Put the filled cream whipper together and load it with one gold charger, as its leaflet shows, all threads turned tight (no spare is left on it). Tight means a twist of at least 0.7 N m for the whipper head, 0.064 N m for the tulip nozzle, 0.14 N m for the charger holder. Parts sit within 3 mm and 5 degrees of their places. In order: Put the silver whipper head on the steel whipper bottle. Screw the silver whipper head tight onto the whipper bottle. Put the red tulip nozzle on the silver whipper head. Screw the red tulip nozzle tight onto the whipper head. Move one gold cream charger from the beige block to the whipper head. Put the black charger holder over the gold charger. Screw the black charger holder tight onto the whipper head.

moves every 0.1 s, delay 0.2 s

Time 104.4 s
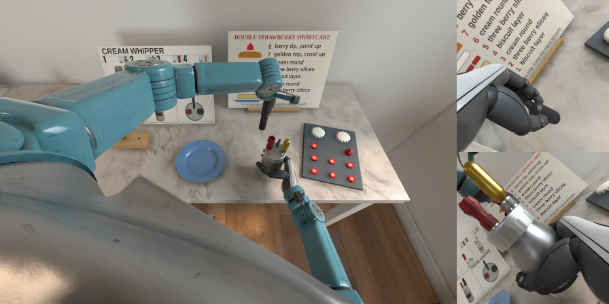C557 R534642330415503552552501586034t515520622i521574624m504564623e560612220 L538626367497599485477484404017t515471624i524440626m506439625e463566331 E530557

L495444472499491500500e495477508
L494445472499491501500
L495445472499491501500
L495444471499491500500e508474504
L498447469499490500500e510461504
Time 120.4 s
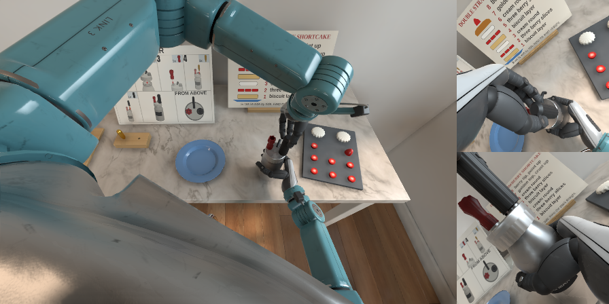C557 R533641330414503552552501586034t516520622i521574624m505564624e560612220 L545606324503597477509477403021t515473625i524437626m507436626e479532331 E530557

L500500500500502500500t501483495i498507497m499504497
L500500500500514500500t502481495i498508498m499506497
L501500500501528500500
L501500499501542500500i499509497m500508497e482496505
L501500499500551499500t501483495i499510497
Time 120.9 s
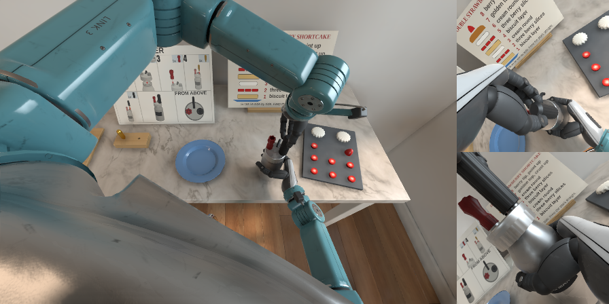C557 R533641330415503552552501586034t516520622i521574624m505564624e560612220 L545606324498597477489477403019t515471624i524437626m506437625e476532332 E530557

L501500499500555499500t501482494e474496506
L501500499500556500500t501481494i498511497m500509496
L500500499500554500500
L500500499500552500500
L500500498500550500500
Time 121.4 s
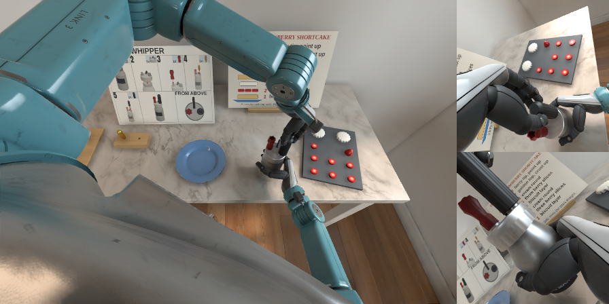C557 R533642330415503552552501585034t516520622i521574624m505564624e560612220 L545606324481598489413478456019t516471624i524437626m506437625e465531335 E530557

L500500498500549500500
L499500499501550500500
L499500499501551500500
L499500499501552500500e515514498
L499500499501555500500
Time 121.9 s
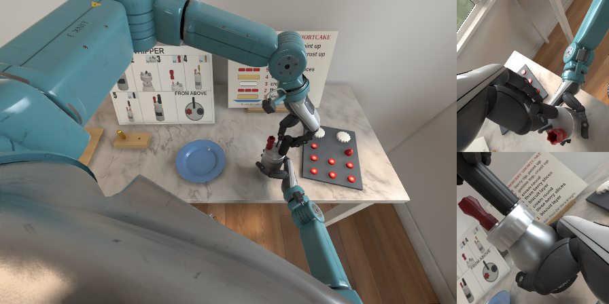C557 R533642330415504552552501585034t516520622i521574624m505564624e560612220 L545606324481598509412479543019t516471624i524437626m507437625e465538335 E530557

L498500499501556500500
L498501499501556500500e529507492
L498501500501557500500
L498500500501557500500
L498500501501553500500e526498490
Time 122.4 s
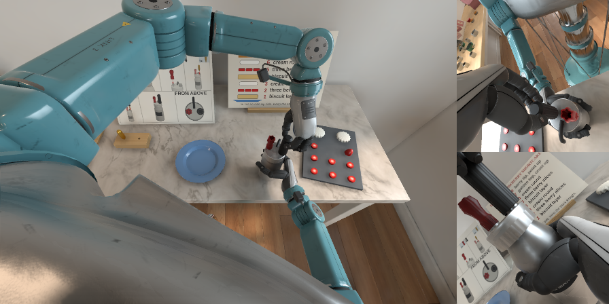C557 R533642330415504552552501586034t516520622i521574624m505564624e560612220 L545606324499598521491479597019t515471624i524437626m507437625e478544332 E530557

L499500501501544500500
L499500501501532500500
L499500501501516500500
hold
hold
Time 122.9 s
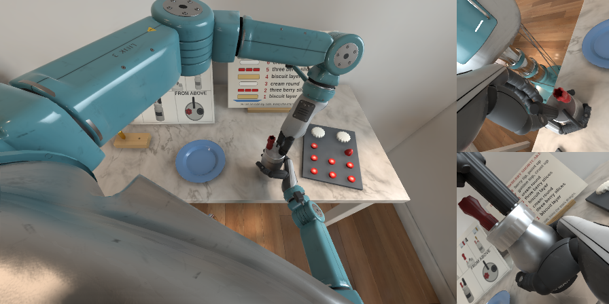C557 R533642330414504552552501586034t516520622i521574624m505564623e560612220 L545606324513598517555478581019t515471624i524438626m507437625e487543328 E530557

hold
Lt500489497i499507498m500506498
Lt500498500i500501500m500501500
L500499500t500501500i500499500m500499500
L500499500501497500500t500501500i500498500m500498500
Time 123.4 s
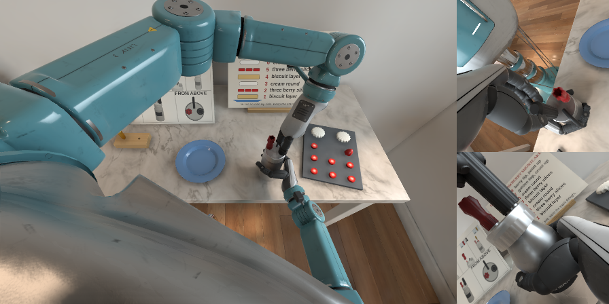C557 R533642330414504552552501586034t516520622i521574624m505564623e560612220 L545606324513598518555478581020t515471625i525437626m507436626e487543328 E530557

L501500500500479500500t500502500i500498500m500498500
L501501500500460499500t500502500i500498500m500497500e483500508
L501500500500450499500t500507499i499492499m500493499
L501499500500448500500t500505500i499493499m500492499
L501500500499448500500m500495500e474496509
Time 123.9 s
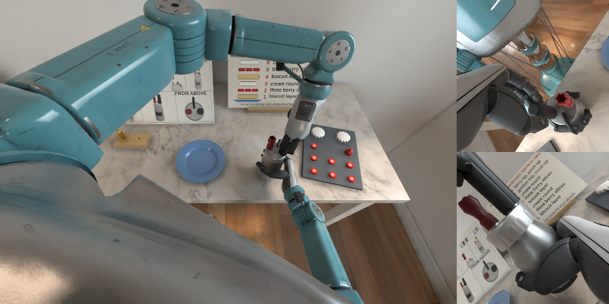C557 R534642330414503552552501586034t516520622i521574624m505564623e560612220 L545606324504597523510477597028t515475625i525433626m507431626e480543331 E530557

L502499501499449500500i500499500m500499500
L501499501499449500500m500502500
L501500501499448500500e478488505
L500499501499448500500
L500499501499449500500
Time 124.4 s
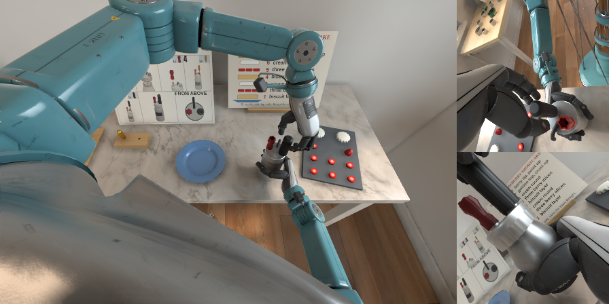C557 R534642330414503552552501586034t516520622i521574624m505564623e560612220 L545606324483597515426477564036t515479625i524428625m507428625e468540335 E530557

L500500501499449500500
L500500501500450500500e499480499
L500500501500450499500
L500500501499450499500
L500500502499450500500
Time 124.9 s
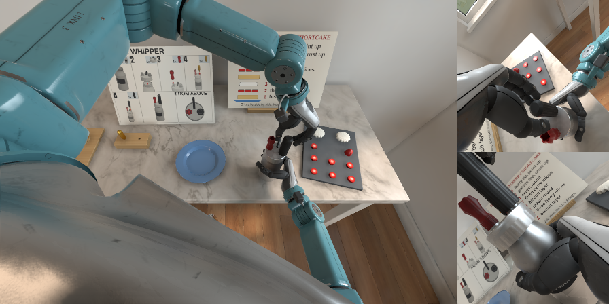C557 R534642330414503552552501586034t516520622i521574624m505564623e560612220 L545606324478598496405478479036t515479625i524428625m507428625e464530335 E530557

L500500502500449500500e517496496
L499500501500448500500
L499499501500448499500
L499500500500448499500e524501494
L498500500500449500500
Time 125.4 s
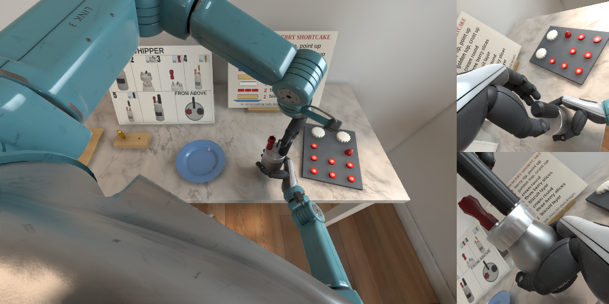C557 R533642330414503552552501586034t516520622i521574624m505564623e560612220 L545606324492598479461478410036t515479625i524428625m507428625e472530333 E530557

L499500500500465500500
L500500500500486500500
hold
hold
L500502499499501500500t500497500i500502500m500502500
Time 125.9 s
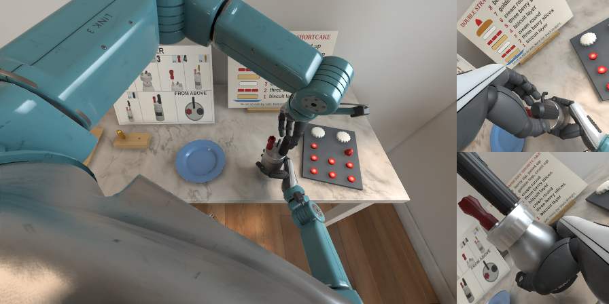C557 R534642330414503552552501586034t516520622i521574624m505564623e560612220 L545606324503598478510478403036t515479625i524428625m507428625e479530331 E530557

Lt500494500i500505500m500505500
L500502500499500500500t500494500i500506500
Lt500494500i500506500m500505500
Lt500495500i500506500m500505500
Lt500499500i500506500m500505500
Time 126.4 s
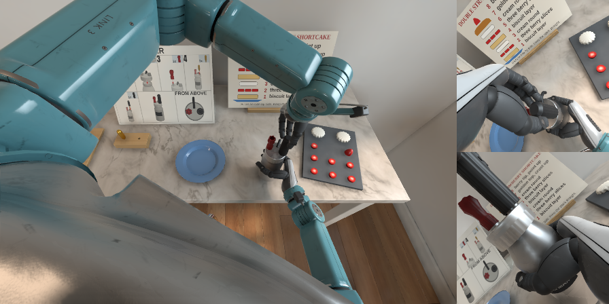C557 R534642330414503552552501586034t516520622i521574624m505564623e560612220 L545606324503597477509477403024t515473625i524434626m507433625e479531331 E530557

Li499501500m500502500
L499500500500502500500t501491498i499504499m500502499
L500500500500514500500t502483495i499506497m499505497
L501500500500528499500t502479493i499510496m499508496e487495504
L501500500500542499500i498510497
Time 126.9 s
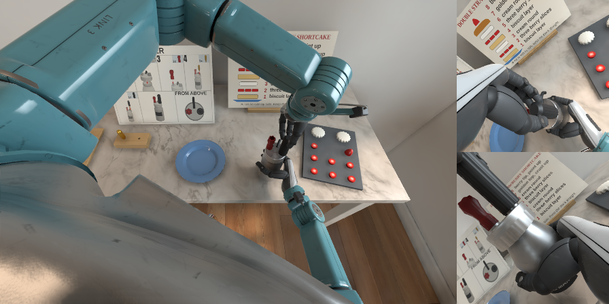C557 R533642330415503552552501586034t516520622i521574624m505564623e560612220 L545606324501597477501477403020t515471625i524436626m506436625e478531331 E530557

L501499499500551499500
L501499499500555499500t500484495i498509498e476499506
L501500498500556499500t500482494i498511497
L501500498500554500500t500484495i499510497m500508497
L500500498500552500500t500485495i499509497
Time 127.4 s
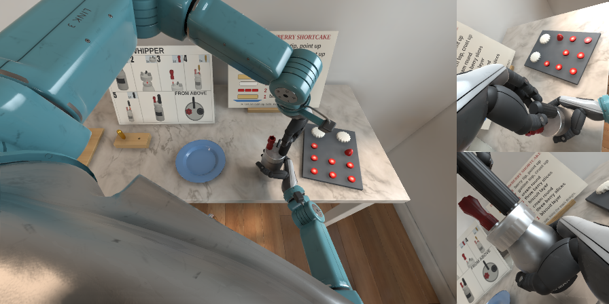C557 R533642330415503552552501585034t516520622i521574624m505564623e560612220 L545607324483597485423478440019t516470624i524436626m506436625e467530334 E530557

L500500499500551499500t500488497i499508498m500506498e493506502
L500500499501550499500
L500500499501550500500t500486496
L499500498501551500500t500484495i498509497m500507497e507526500
L498500498501552500500t500482494i498510497m500508497
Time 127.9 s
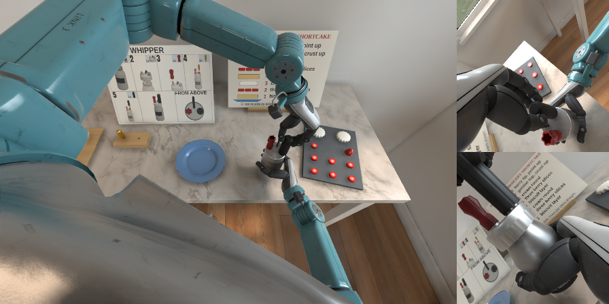C557 R533641330415503552552501585034t516520622i521574624m505564623e560613219 L545606324479598505406479526019t515470624i524436626m506436625e464535335 E530557

L498500499501554500500
L499500499501556500500t501483495i499509497
L499500499501557500500t500487496i499507498m500506498e529506492
L498500500501557500500
L498500500501556499500t500486496
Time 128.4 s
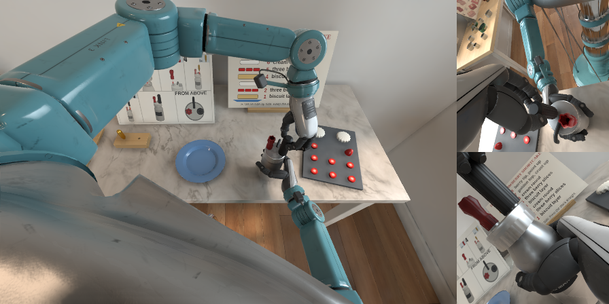C557 R533641330415503552552500585034t516520622i521574624m505564623e560612220 L545606324494598520471479593019t515470624i524437626m506436625e474544333 E530557

L498500501501553499500i499508498e525497490
L498500501501544500500
L499500501501532500500t500487497
L500500500501516500500i498507498
hold
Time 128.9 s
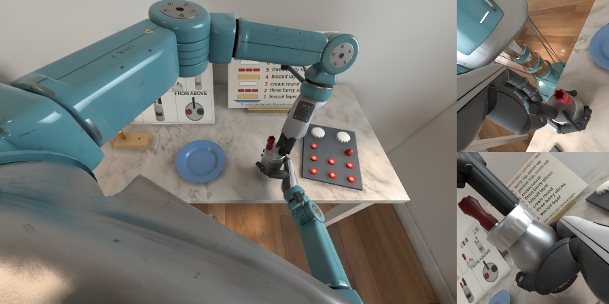C557 R534642330415503552552501586034t516520622i521574624m505564623e560612220 L545607324513598517552478583019t514470624i525437626m506436625e486544329 E530557

hold
L500499500500500500500t500492498i499504499m500503499
Lt500499500i500501500m500501500
L500499500t500501500i500499500m500499500
L500499500500496500500t500501500i500499500m500498500
